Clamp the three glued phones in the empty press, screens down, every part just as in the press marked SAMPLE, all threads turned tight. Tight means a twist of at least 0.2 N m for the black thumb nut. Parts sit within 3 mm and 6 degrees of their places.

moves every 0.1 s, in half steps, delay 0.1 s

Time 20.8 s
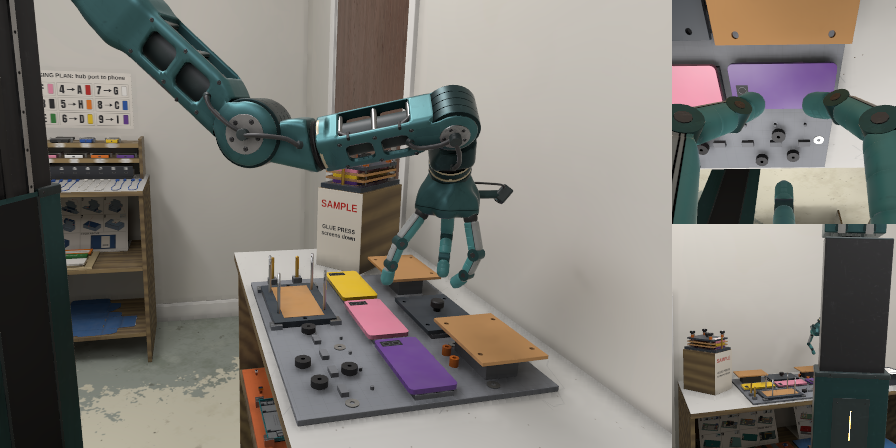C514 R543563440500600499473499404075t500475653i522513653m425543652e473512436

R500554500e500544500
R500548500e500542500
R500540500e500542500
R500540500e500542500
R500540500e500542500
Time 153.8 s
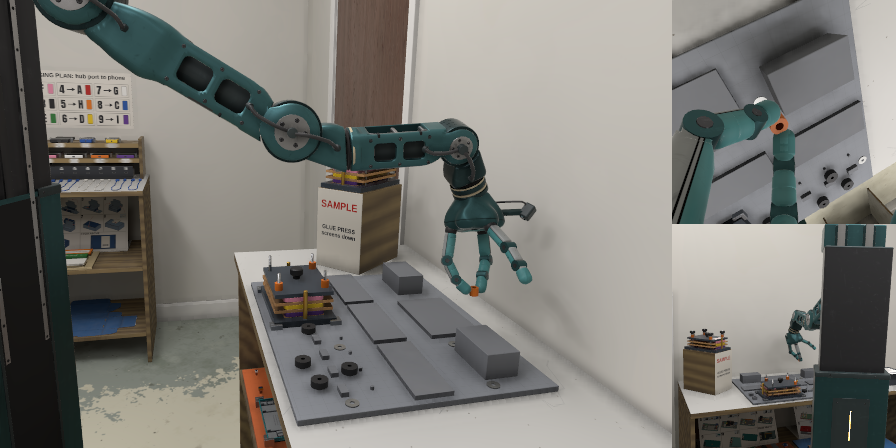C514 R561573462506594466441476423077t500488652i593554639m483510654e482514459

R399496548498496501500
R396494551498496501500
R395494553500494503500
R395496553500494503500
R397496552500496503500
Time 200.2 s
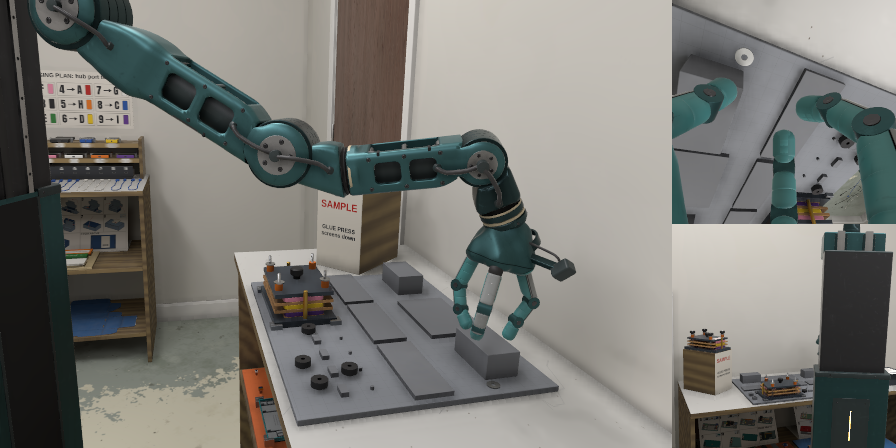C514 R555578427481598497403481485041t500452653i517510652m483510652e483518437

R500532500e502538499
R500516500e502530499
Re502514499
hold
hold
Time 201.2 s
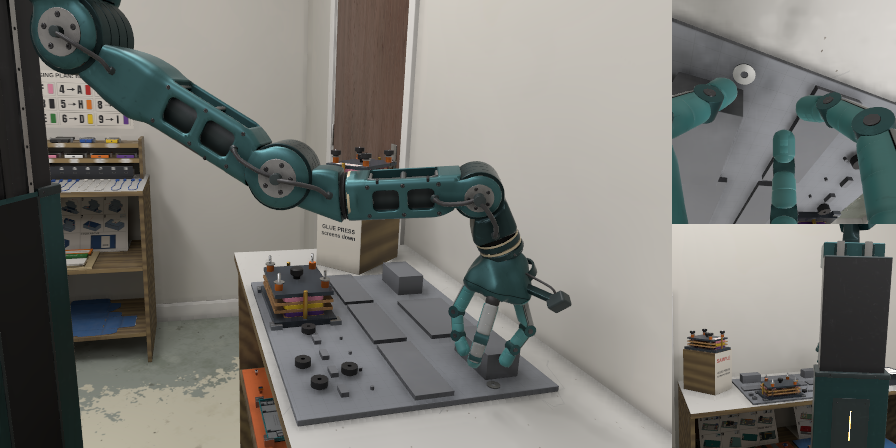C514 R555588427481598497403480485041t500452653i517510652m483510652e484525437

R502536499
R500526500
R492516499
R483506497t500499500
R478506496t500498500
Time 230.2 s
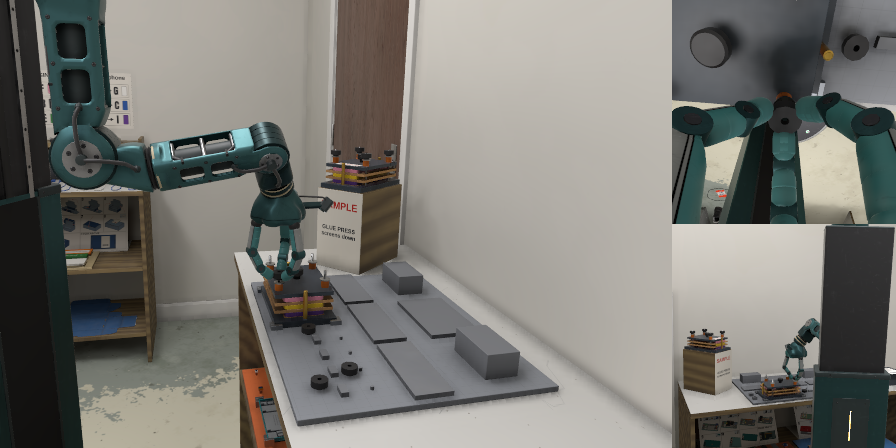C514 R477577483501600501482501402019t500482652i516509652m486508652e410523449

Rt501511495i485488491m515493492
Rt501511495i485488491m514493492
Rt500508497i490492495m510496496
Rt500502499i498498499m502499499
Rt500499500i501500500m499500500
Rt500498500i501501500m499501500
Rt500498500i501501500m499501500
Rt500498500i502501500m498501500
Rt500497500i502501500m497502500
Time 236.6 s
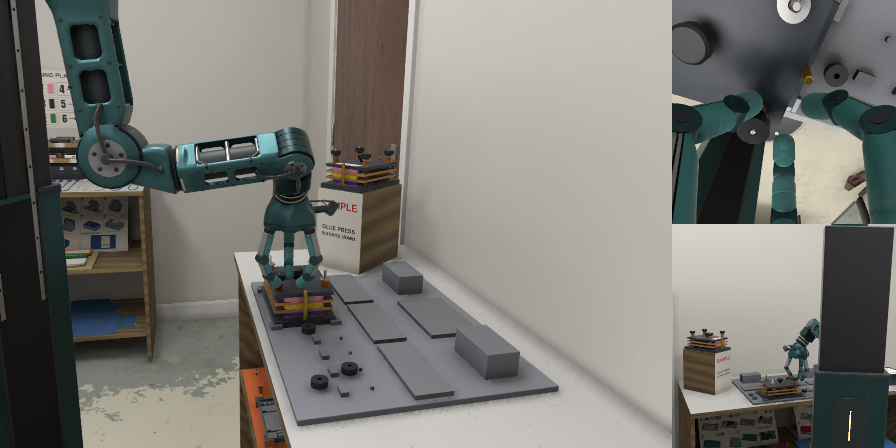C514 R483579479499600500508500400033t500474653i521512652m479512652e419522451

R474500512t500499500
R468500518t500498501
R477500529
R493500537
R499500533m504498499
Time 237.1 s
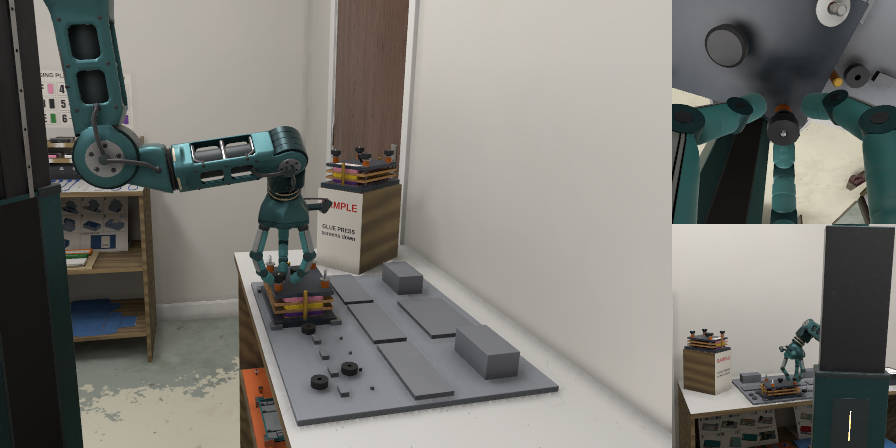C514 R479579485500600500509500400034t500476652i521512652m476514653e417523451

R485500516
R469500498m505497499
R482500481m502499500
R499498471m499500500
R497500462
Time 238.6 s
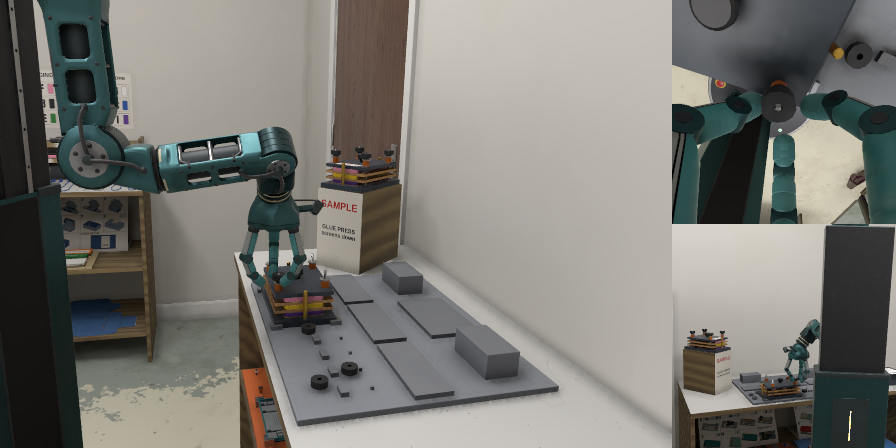C514 R476579480499600500509500400033t500473653i520512652m479512652e414523450

R530500483t500504498
R526500506t500506498
R519500526t500507498
R510498525t500503499
Rt500499500
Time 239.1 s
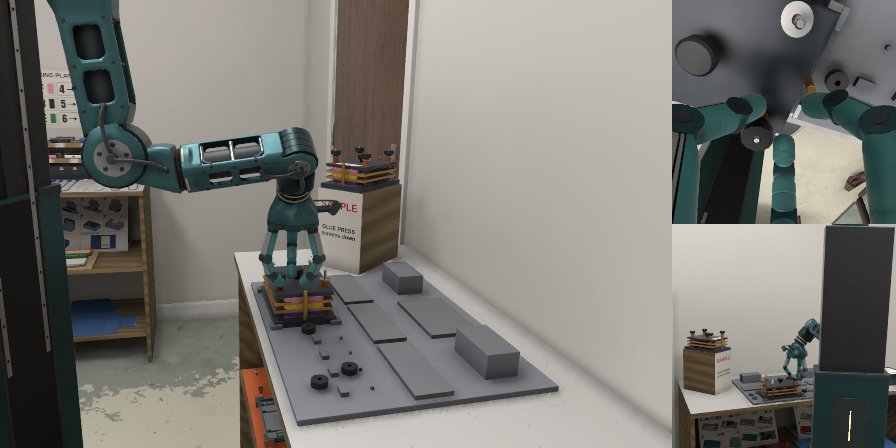C514 R484579481500600500508500400032t500476652i521512653m479512652e421522451

hold
hold
R484500502m502499500
R471500504m503498500
R466500515
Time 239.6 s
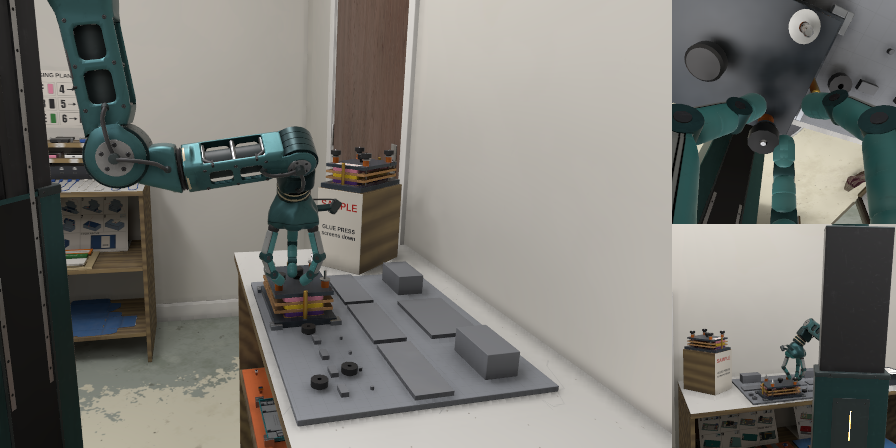C514 R483579482500600499509500400033t500476652i521512653m478513653e420522451

R471500528m503498499
R489500535
R501500536
R490500520m504498498
R470500502m505497498
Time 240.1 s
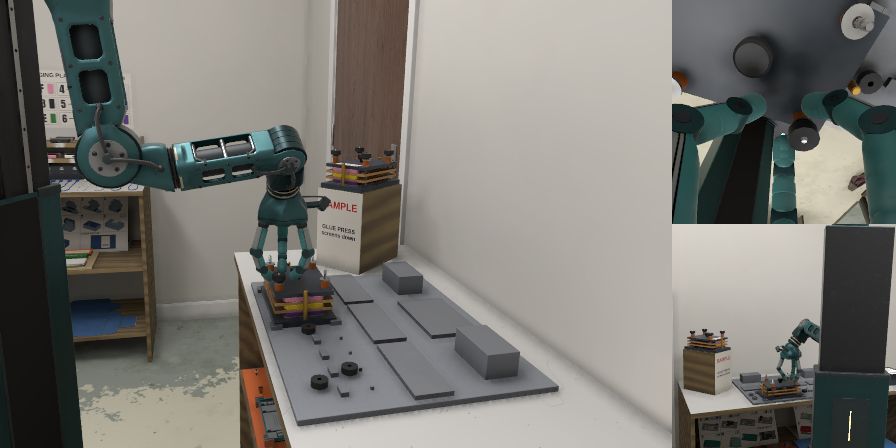C514 R478579489500600500509500400033t500476652i521512653m478513653e417522451

R477500482m502499499
R497498472m499501501
R499500464
R487502465
R473502473i497498498
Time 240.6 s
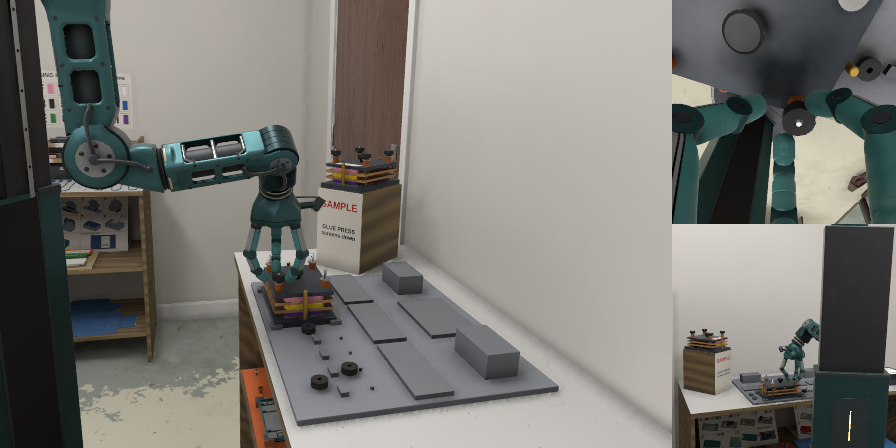C514 R476578484500600500509500400034t500476652i524514654m480512653e413523450

R467500482i496498498
R485500476i495497498
R510500470i494496498
R525500490i498499499
R525502514i500500501
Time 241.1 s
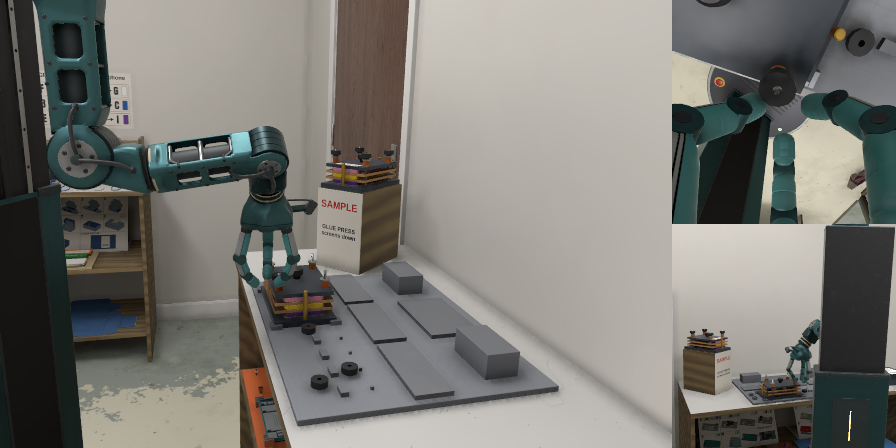C514 R473578477500600500508500400031t500476652i520512652m479512653e409523449

R531500519i501501501
R540500508t500500501
R539500492
R532500482
R527500500t500506499
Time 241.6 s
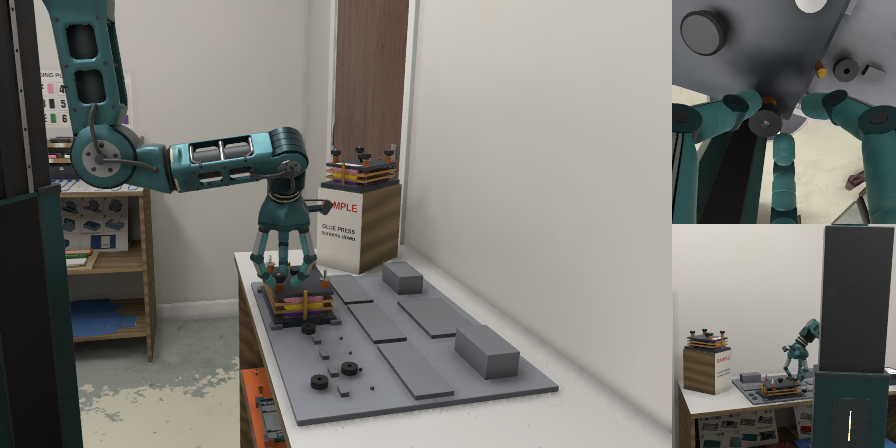C514 R481579479500600500509500400034t500471654i521512653m479512653e417523450

R518500524t500506498
R496500525
R475500513t500500499
R467500516t500499500m500500499
R474500529
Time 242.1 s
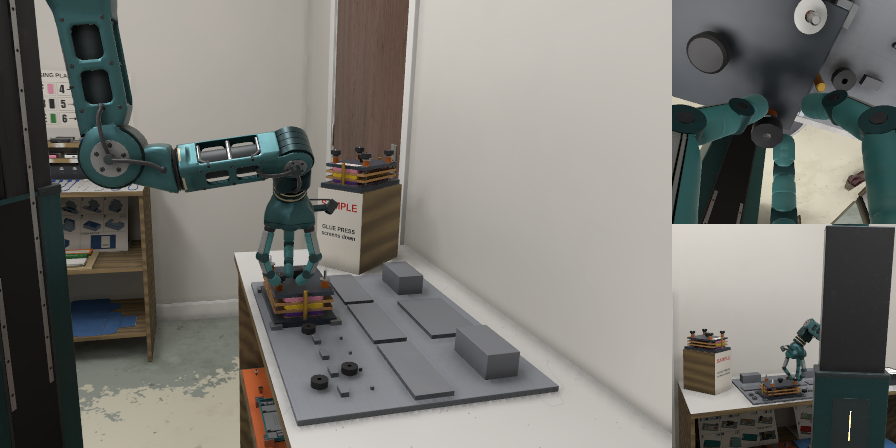C514 R481579482500600500509500400032t500477652i521512653m478513653e419522451

R490500534
R500500534
R488500521t500499500m504497498
R468500501m505497498
R477500482m502499500
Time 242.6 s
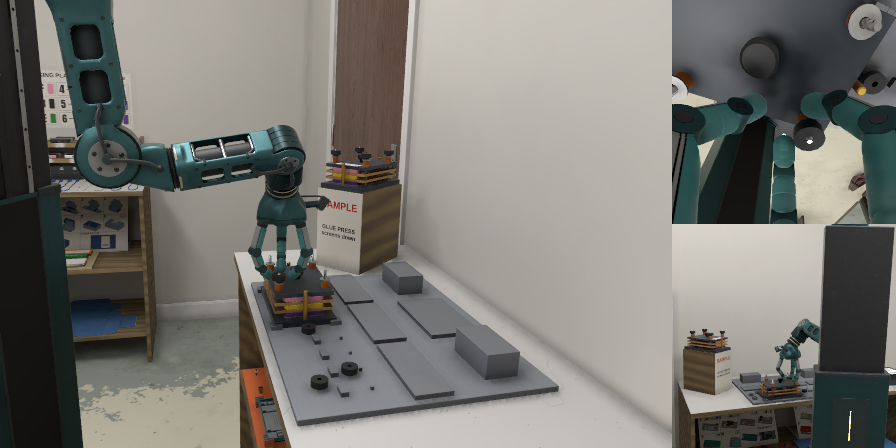C514 R477579489500600500509500400032t500476652i521512653m479512652e417522451

R497498472m500500501
R499502464
R487502462
R473502473i497498498
R468500483i496498498
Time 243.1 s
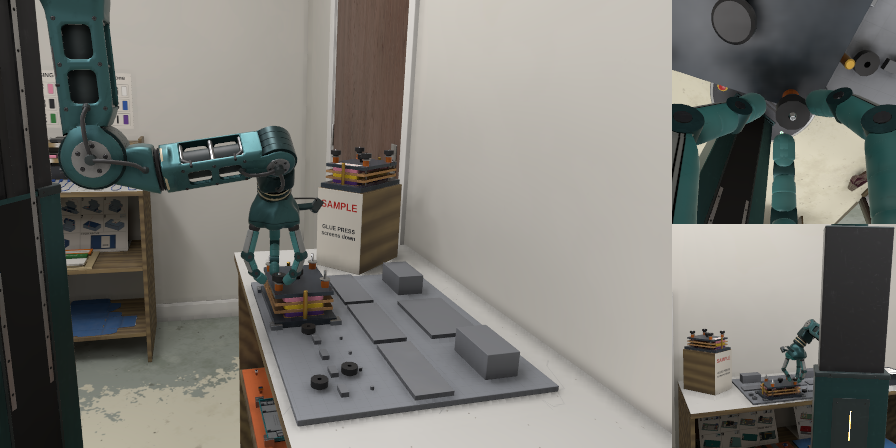C514 R475579482500600500509500400034t500475652i524514654m479512653e412523449

R486500478i495497498
R512500472i494497498
R525500490i498499499
R525500514i500500501
R530500518i501501501
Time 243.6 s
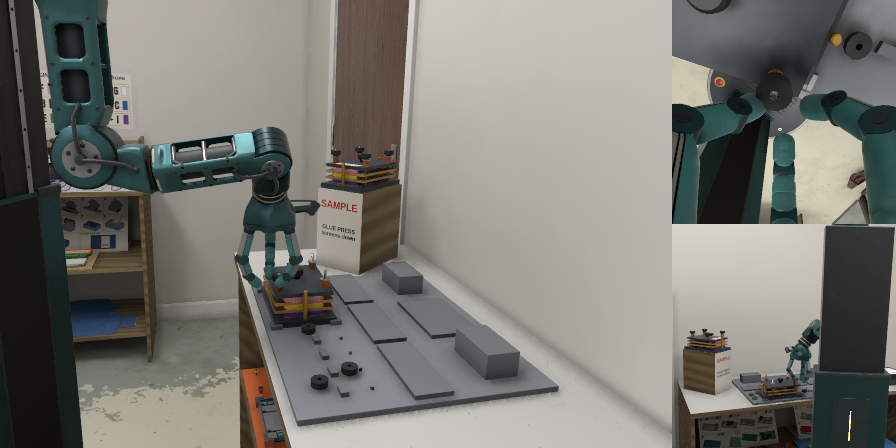C514 R474579478499600500509500400031t500476652i520511651m479512653e411523449

R540498508
R539500492t500502500
R532500482t500504499
R527500500t500506499
R519500523t500507498
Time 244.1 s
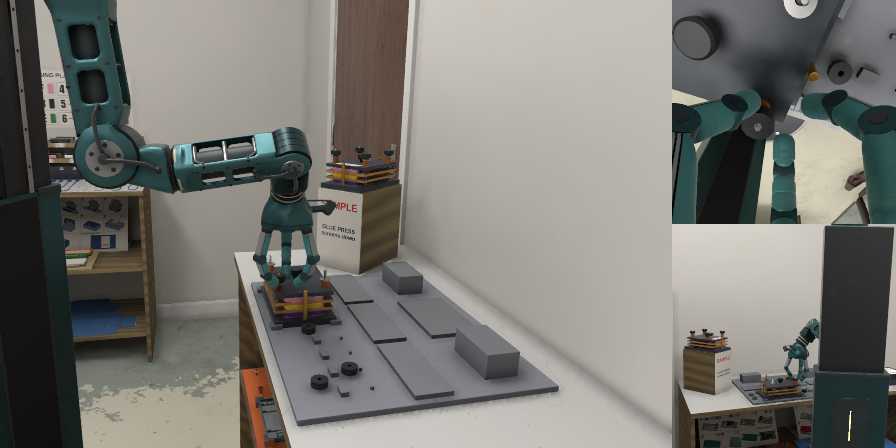C514 R482579479499600500509500400034t500471654i521512652m479512653e418522450

R498500524
R477500512t500500499
R467500516t500499500
R471500528t500498501
R488500538
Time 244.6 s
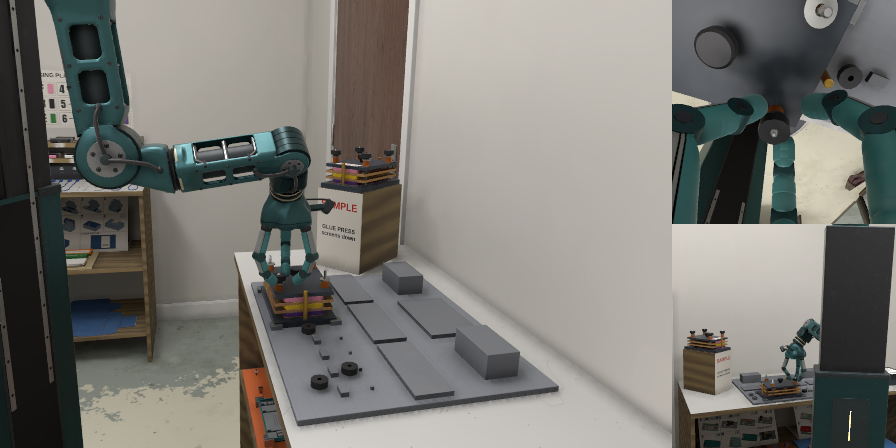C514 R480579483500600500509500400033t500476652i521512652m477513653e418522451

R501500536
R490500520m503498498
R470500499m504498498
R475500483
R497498472m500500501
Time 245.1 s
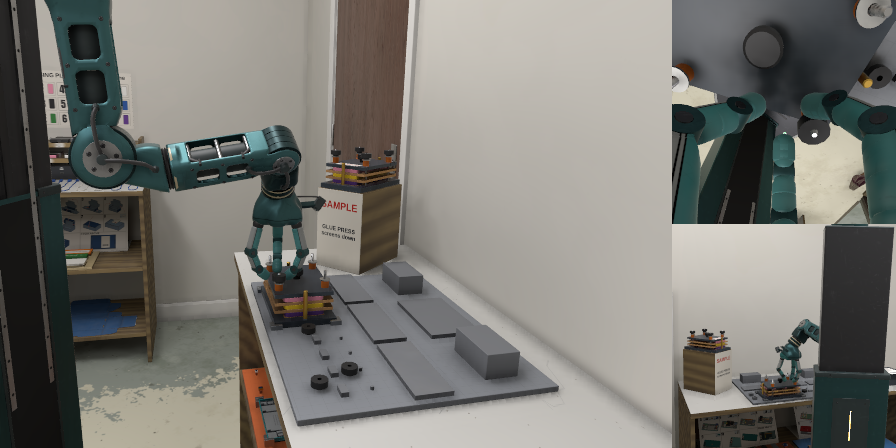C514 R475579489500600500509500400032t500475653i521512653m479512652e415523450

R499500464
R487502462
R471502470
R467500482
R485500476i495497498
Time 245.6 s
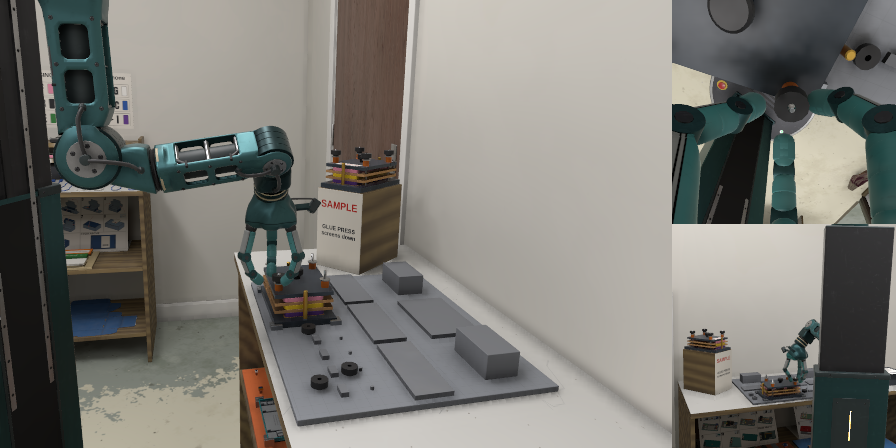C514 R473579481500600500509500400035t500475653i525514654m479512653e411523449

R513500471i494497498
R526500491i498499499
R525502514
R530500518
R539498509i501501501
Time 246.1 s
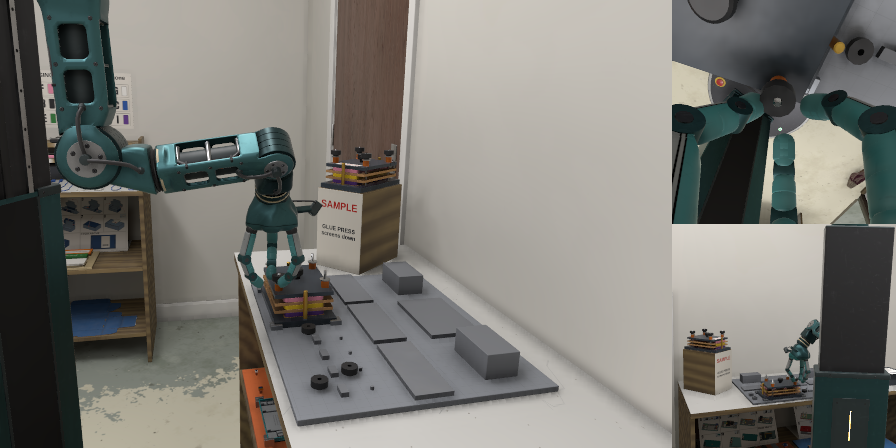C514 R475579480499600500509500400031t500476653i520512652m479512653e412523449

R544498493
R542500482t500503498
R518502494t500506498
R498500514t500508497
R478498521t500506498
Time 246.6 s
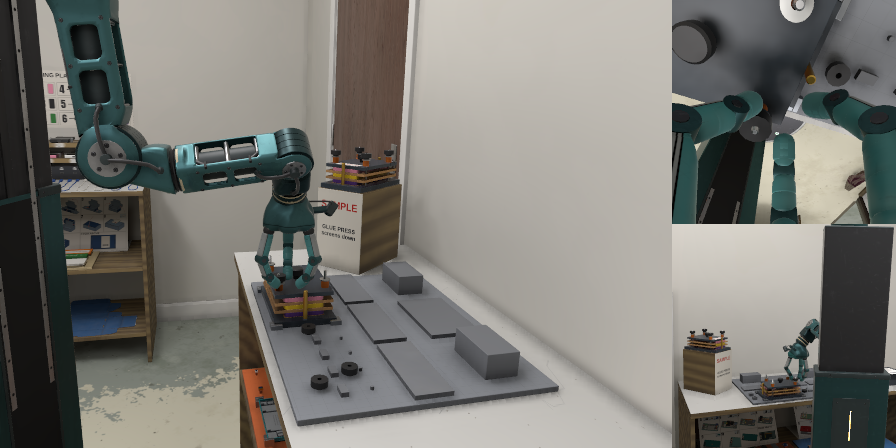C514 R482579479499600500509500400033t500474653i521512653m479512653e418522450

R468498518
R477500512t500501500
hold
Rt500498501
hold
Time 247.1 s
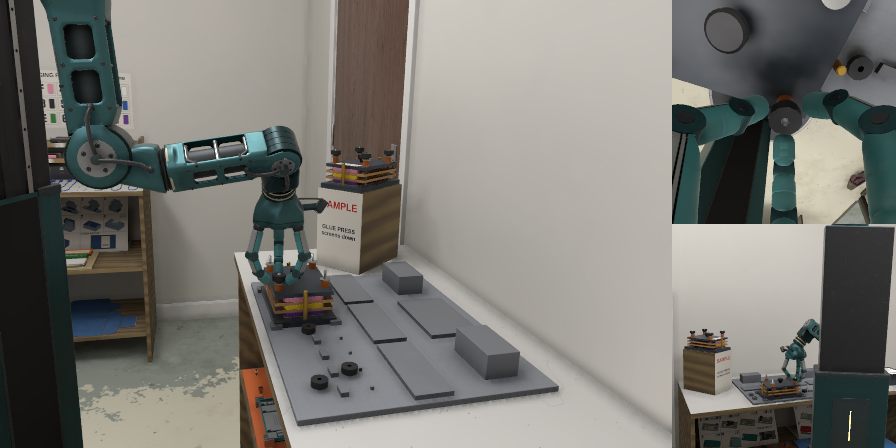C514 R477579483500600500508500400031t500478652i521512653m479512653e415523450

Rt500497501i501500500m499501500
hold
R499496498
R501480492500504500500
R507464483500510500500
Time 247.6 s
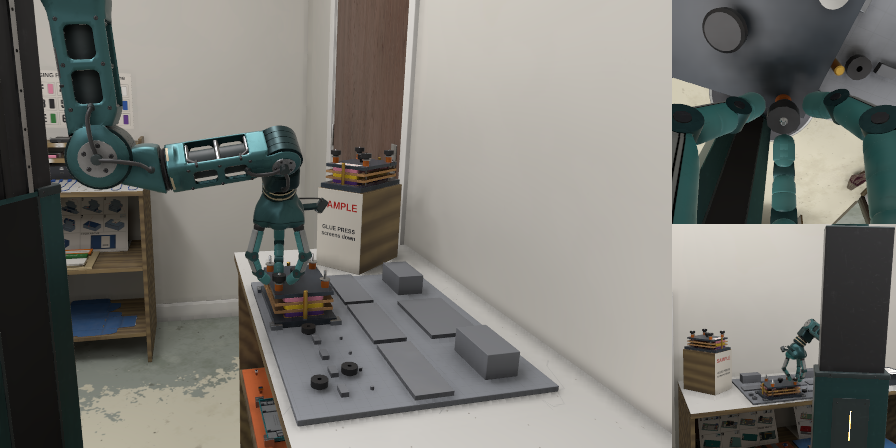C514 R477578482500600500508500400034t500475653i522513653m478513653e415523450

R513472463500522500500
R520488446500532500500
R521502438500536500500
R523508436500536500500
R522512435498536501500
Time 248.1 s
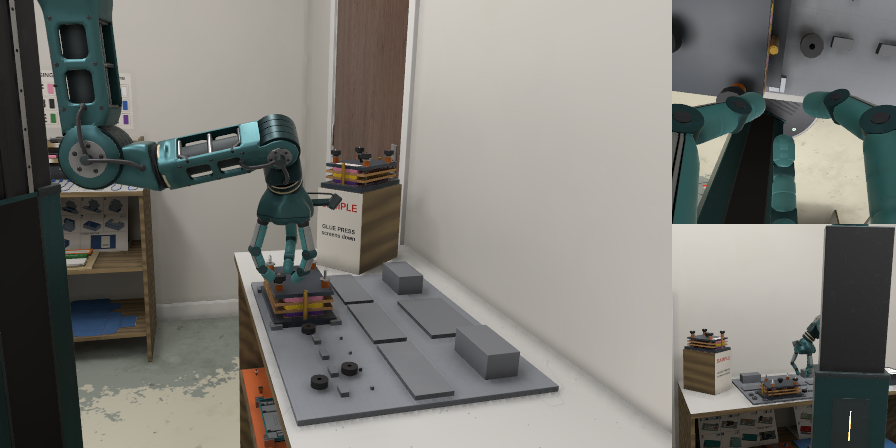C514 R482574470500600501484501401034t500475653i522513653m478513653e413523449

R525510435498538501500
R525510435499538498500
R523510436499538498500
R520512436497536500500
R523510436498536501500
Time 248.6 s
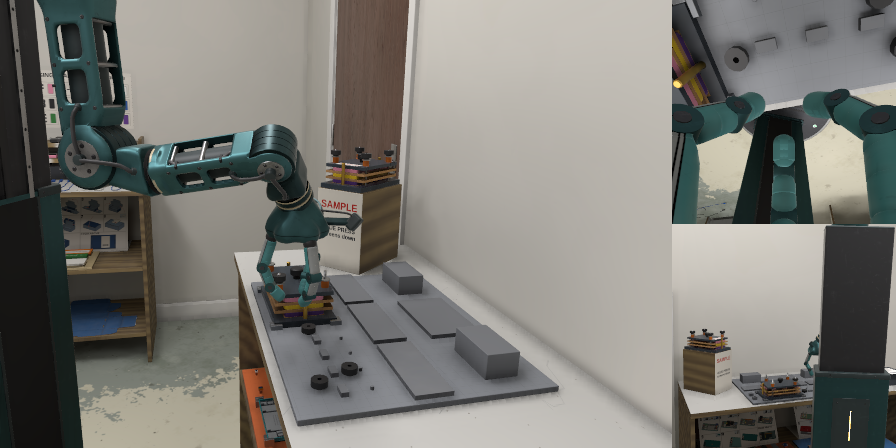C514 R488577453499600501451501413034t500475653i522513653m478513653e414523449

R523510436500536500500
R523512436499538498500
R523512436497538500500
R523510436497536500500
R523510436500536500500
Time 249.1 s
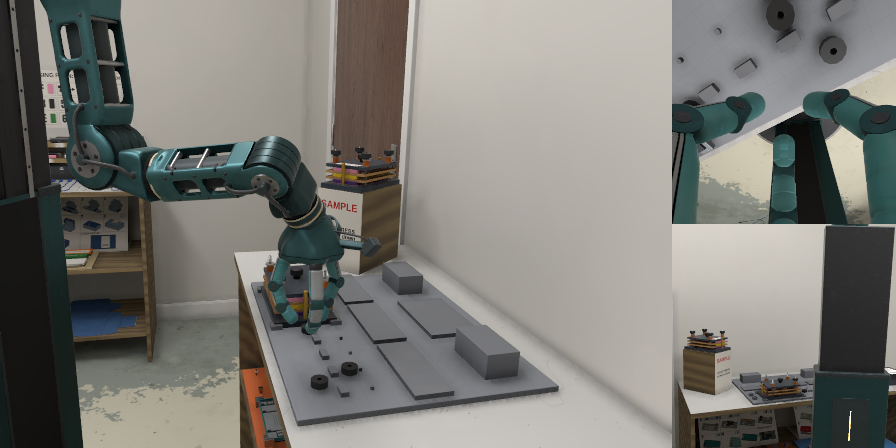C514 R493580436499600501425500434034t500475653i522513653m478513653e418522447

R521512438500536500500
R516520451499528498500
R512524469499518498500
R505518486
hold
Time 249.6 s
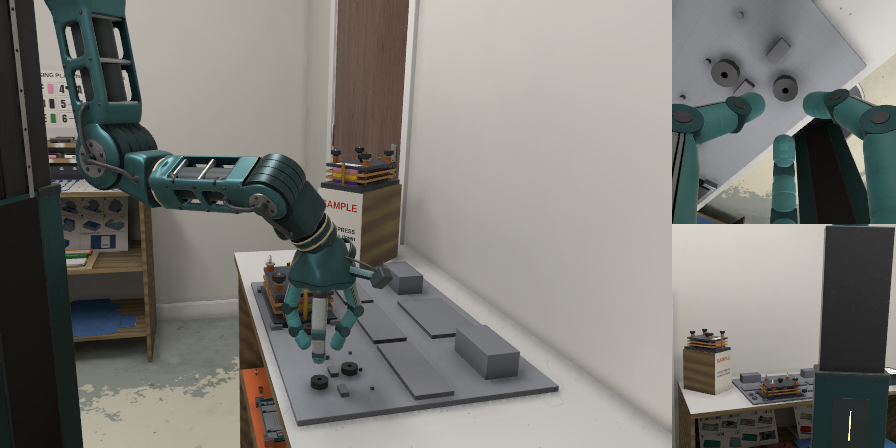C514 R498584424500600501411501454034t500475653i522513653m478513653e423522444

R500500500
hold
R500502500498502501500
R498518501
R498536504
R500544503499500498500
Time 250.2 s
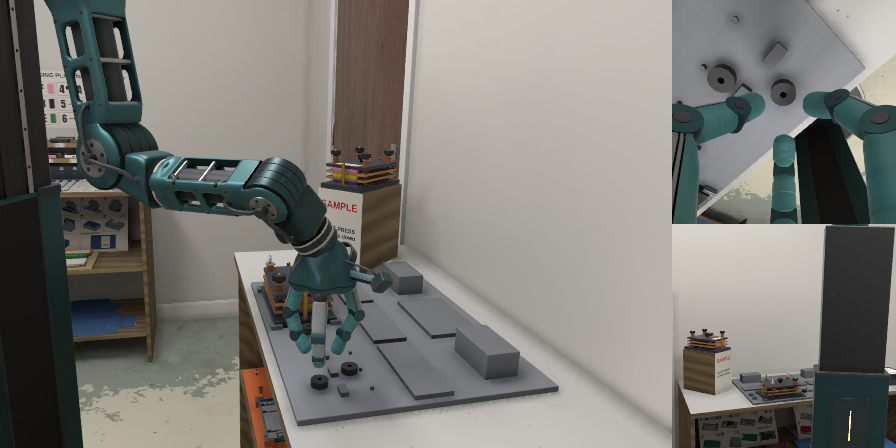C514 R498586423500600500411500455034t500475653i522513653m478513653e423522444

R500544500
R500536500
R500526500
R498514501
R498506501
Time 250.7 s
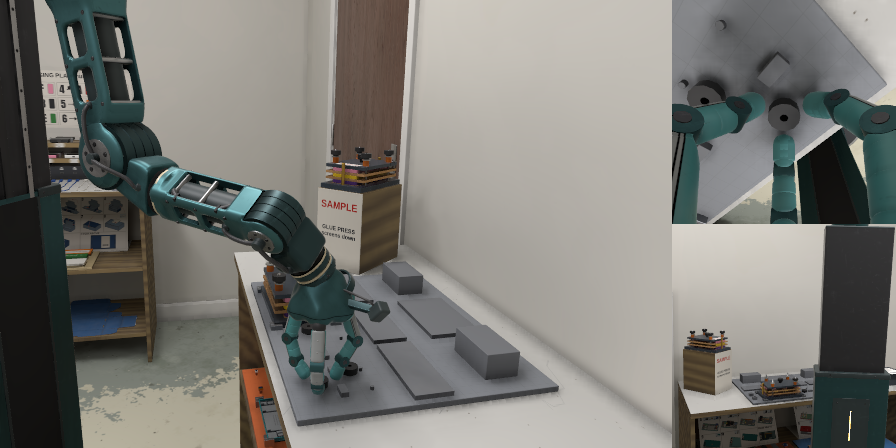C514 R498596424500600500411500455034t500475653i522513653m478513653e424522443

hold
hold
Rt500503500i497498500m504498500
Rt500505500i495497500m505497500
Rt500505500i495497500m506497500
Rt500505500i494497499m506497499
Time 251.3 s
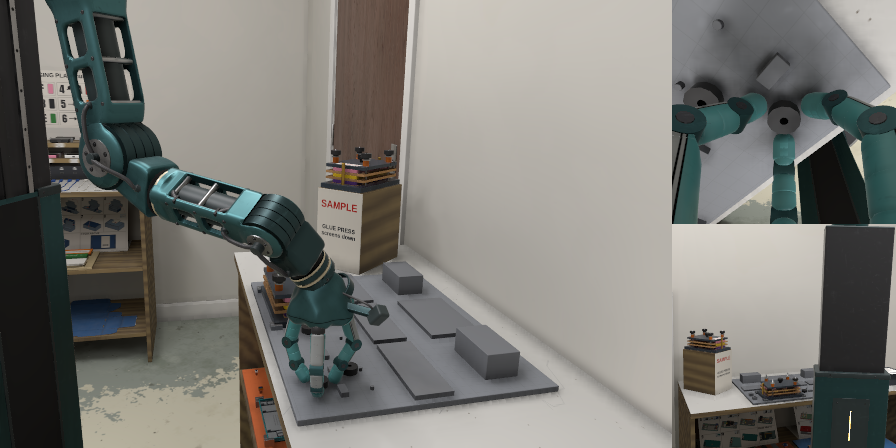C514 R498597424500600500411500455029t500477653i520511653m480511653e424522443

Rt500505500i494497499m506497499
Rt500501499i498499499m502499499
Rt500505498i493496497m507496497
Rt500509495i488493493m512493493
R500496500t500511495i485491492m515492492
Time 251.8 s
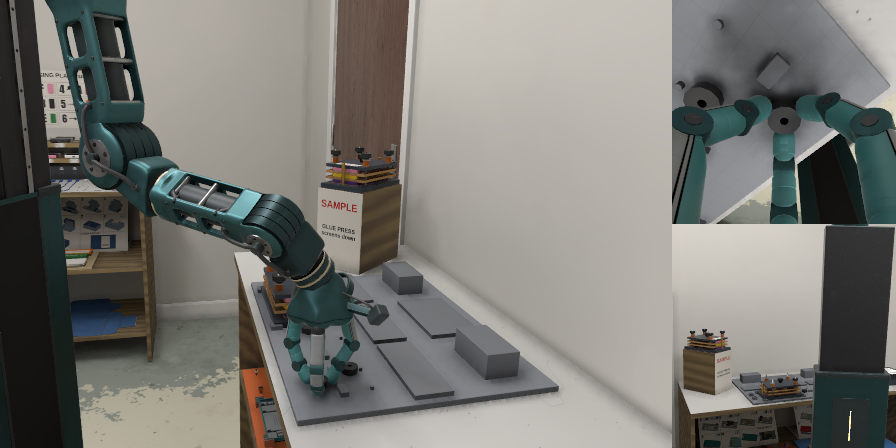C514 R498597424500600500411500455022t500480653i517510653m484509653e424522443

R499480506
R495462516500496500500
R486456542500486500500
R479458567500478500500
R472462587500474500500
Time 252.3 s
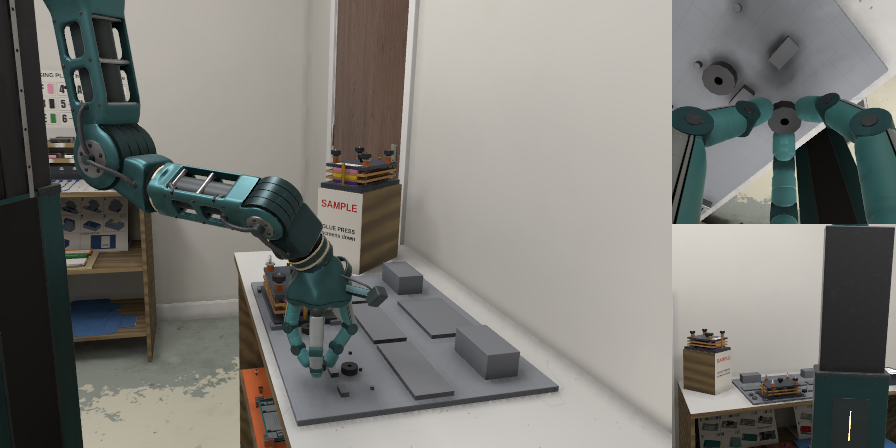C514 R496590428500600500413500451019t500482652i516509653m485509652e421522445

R467464598501470502500
R465466602501468502500
R466466603501468502500
R468466602501468502500
R468464602500468500500
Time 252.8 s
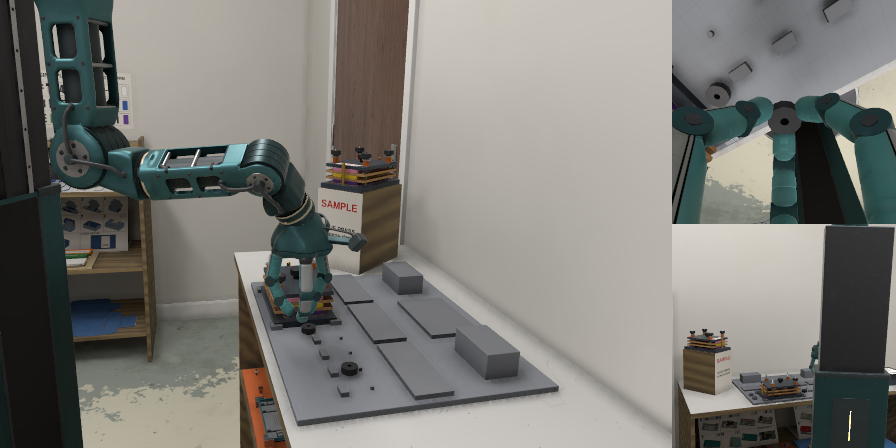C514 R488581453500600499429499430019t500482652i516509653m485509652e410523449

R467466605503468500500
R469466604503468500500
R468466602501468502500
R469464604501468502500
R469464604503468500500
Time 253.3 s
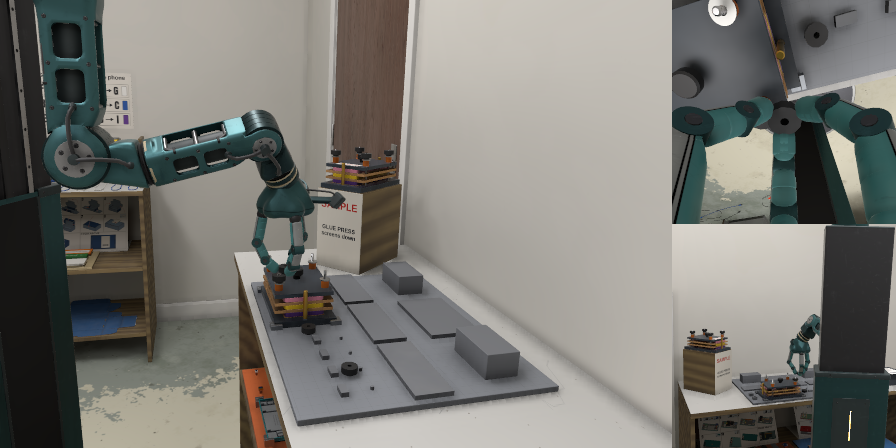C514 R480572480500600498452499412019t500482652i516509653m485509652e408523448

R469468604503468500500
R468488599501470502500
R473510589501474502500
R483530559503482500500
R494540526503492500500
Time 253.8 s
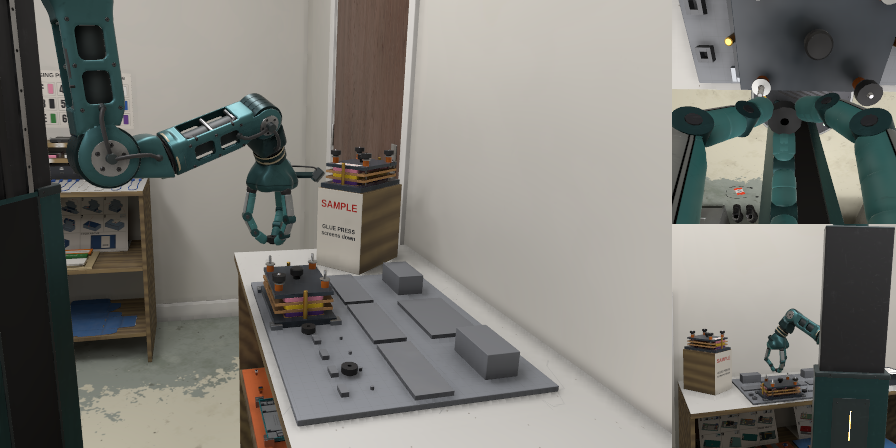C514 R471567506500600498478498402019t500482652i516509653m485509652e415523452

R500530507
hold
hold
hold
R500506500t500511495i484490491m515492492
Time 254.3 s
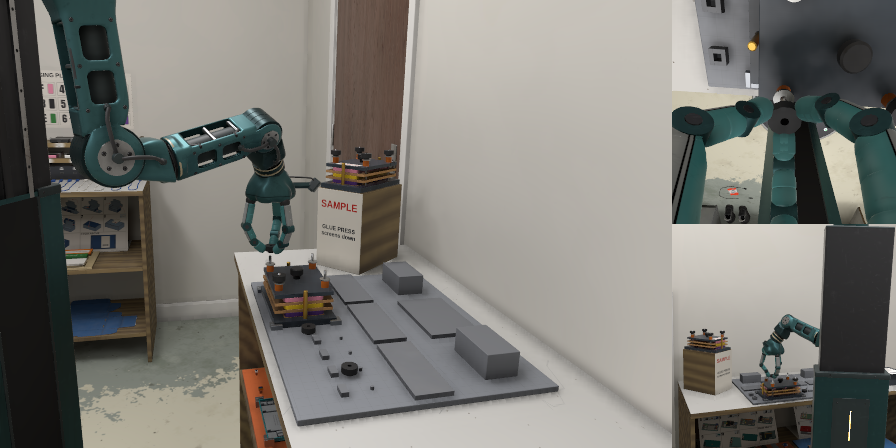C514 R471572509500600499481499402019t500482652i516509653m485509652e415523452

R498514501i483490490m516492491
R497514500t500512494m516492491
R499512498m516492491
R499518498
R499524498
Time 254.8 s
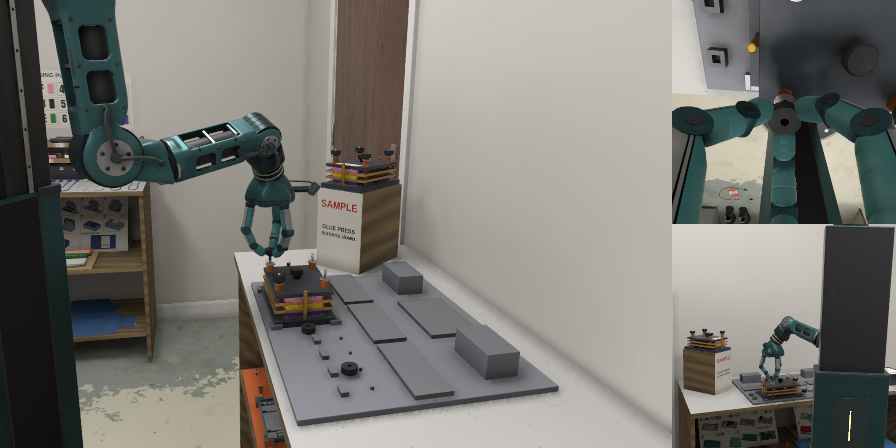C514 R470575510500600500481500402019t500482652i516509652m485508652e415523452

R499524498
hold
hold
hold
R498512497
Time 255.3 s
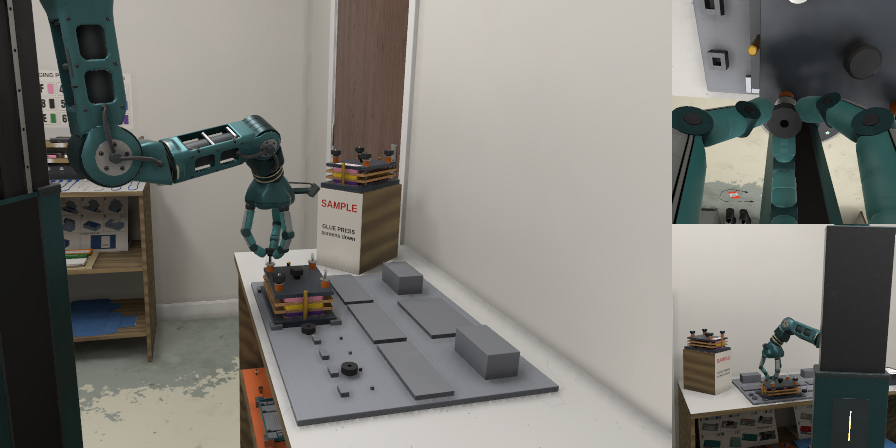C514 R471576510501600500481500402019t500482651i516509651m486508651e415522452

R498504497
R499496498
R499492498
R499492498
hold
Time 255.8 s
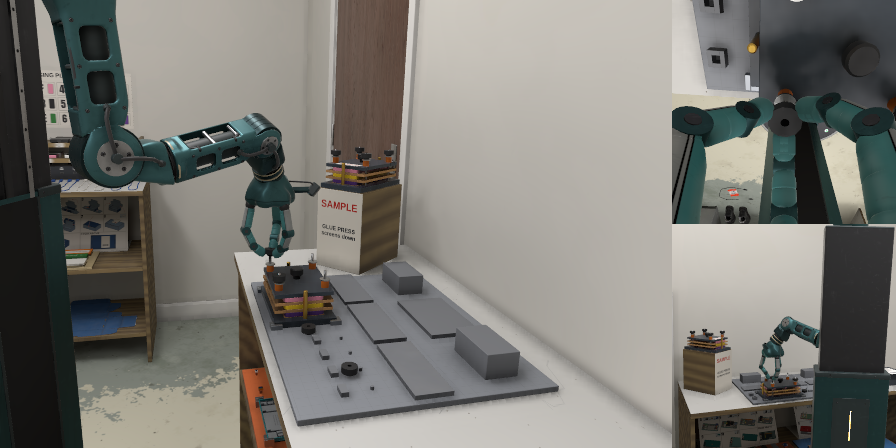C514 R470575510500600499481499402019t500482651i516509652m485508651e415523452

hold
hold
R500498500505498494500
R499496498509496486500t500511495m516491491
R498498497508498487500
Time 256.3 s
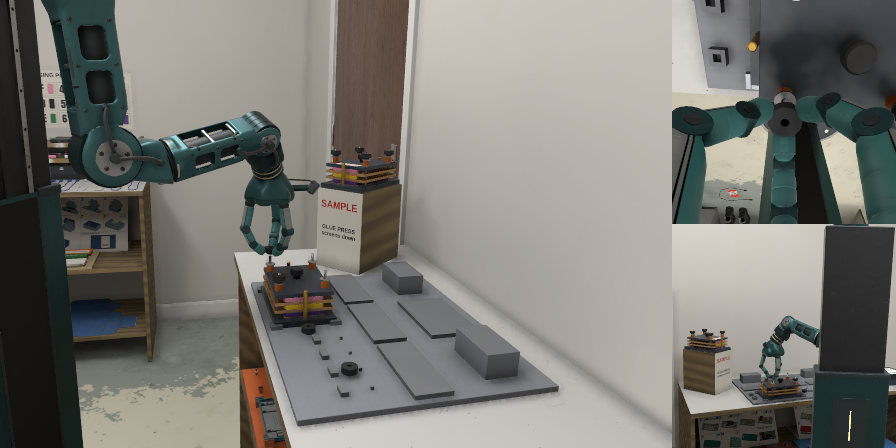C514 R470574510502600501482501402019t500482651i516509652m485508651e414523451

hold
hold
hold
hold
hold
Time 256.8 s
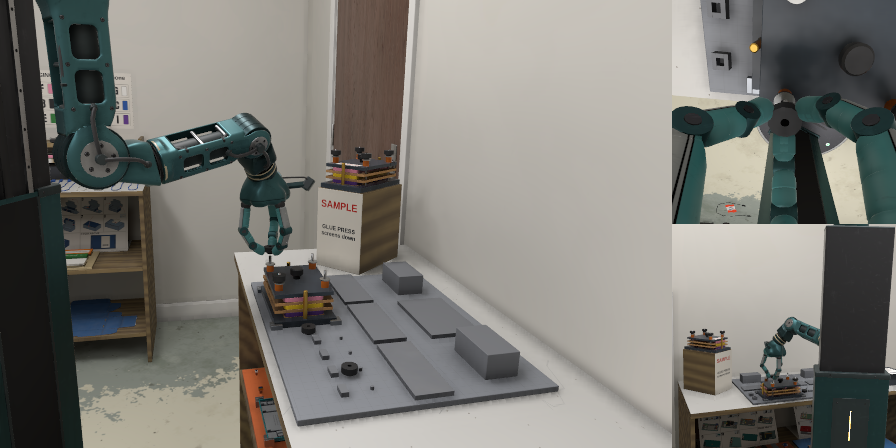C514 R470574509508600504483505402019t500482651i516509652m485508651e411523449

R500504500
R497510500
R498512501
R498512501
hold
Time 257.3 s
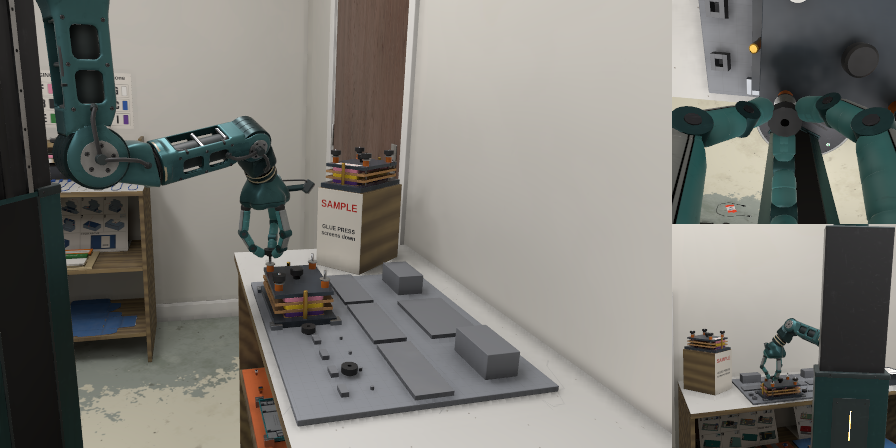C514 R470575509507600504483505402019t500482651i516509652m485508651e411523449

R500502500
hold
hold
R500510500
R500520500
R500516500
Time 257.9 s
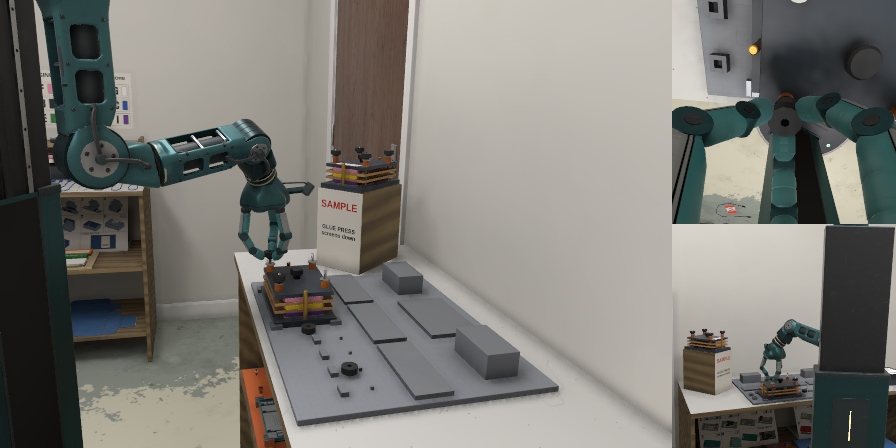C514 R470577510508600504483505402019t500482651i516509652m485508651e411523449

hold
Rt500510496m517491491
hold
Rt500508497i487493494m513493493
Rt500503499i495497498m505498498
Rt500499500i501500500m499500500
Rt500499500m499501500
Rt500498500i501501500m499501500
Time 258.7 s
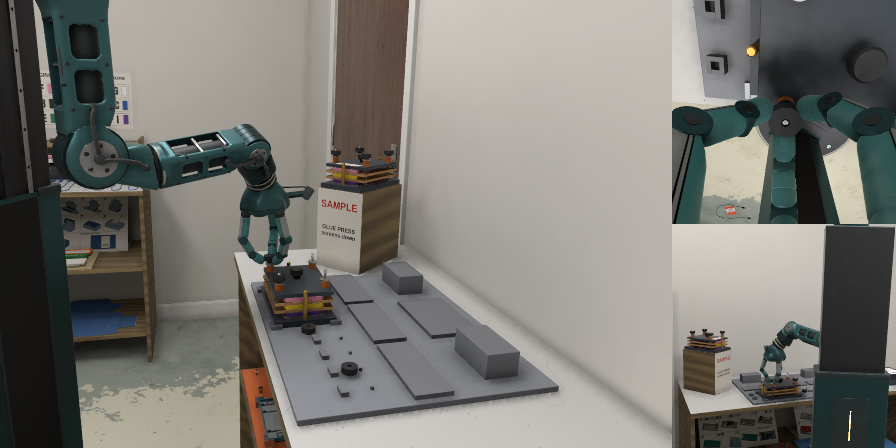C514 R470578509508600504483506402022t500481652i518510652m484509652e411523449

Rt500498500i502501500m498501500
Rt500497500m498501500
Rt500499500i502501500m498501500
Rt500499500m497501500
Rt500498500
R500500500500498500500m498501501
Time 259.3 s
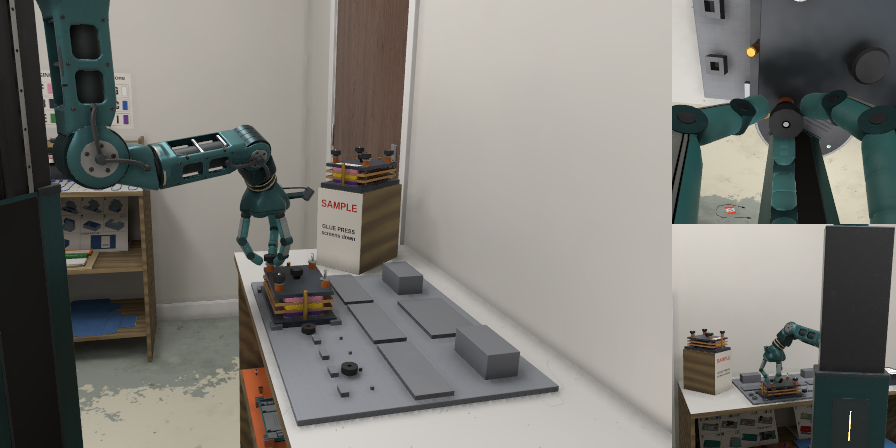C514 R470579510508600504483505402028t500478652i520512652m481511652e411523449

R502500499500486503500m498501501
R503500500498472504500
R503500500496464505500t500499501
R502500499495462504500
R502500499495462504500
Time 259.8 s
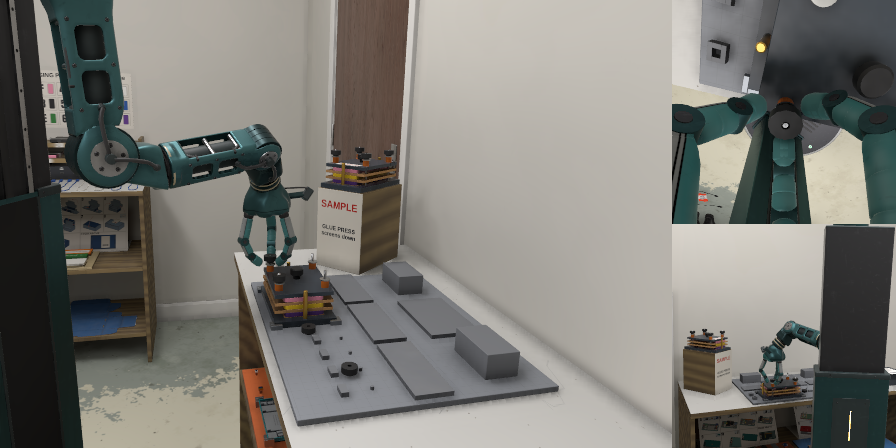C514 R470579510504600504503503400031t500476652i521512652m479512653e414523451

R501500502496464505500
R501500502496466505500
R501498502495470504500
R497500512497482502500
R489500523
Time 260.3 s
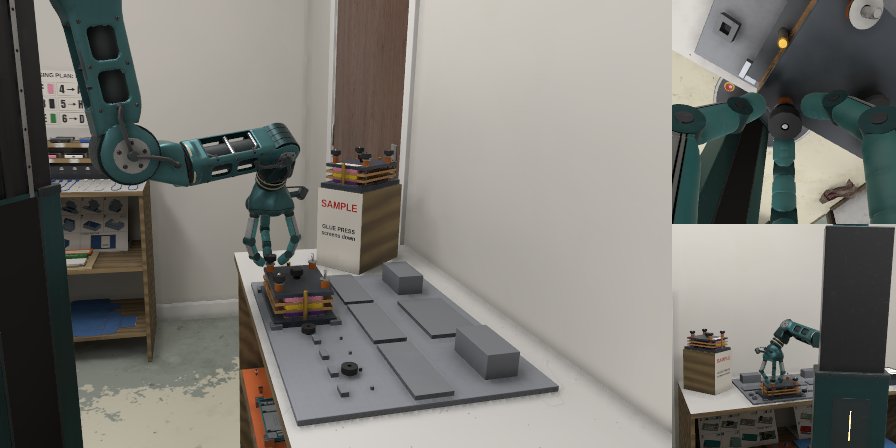C514 R470579510501600500533500406032t500475653i521512652m479512653e421522455

R479500525
R475498516500500500500
R489500498
R507500483
R509502469
